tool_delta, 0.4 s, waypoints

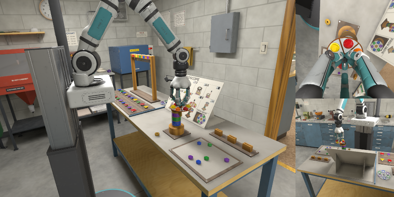R 158 339 898, -1 100 0, 98 1 -19, 13, tips 0 -15 147, 14 -4 147, 9 11 147, -9 12 147, -15 -5 146. Base. Camera 535, -2 32 95, 100 6 0

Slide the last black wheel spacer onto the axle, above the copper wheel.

R500500500500500500509t500496500i504498500m502504500r497503500l496499500
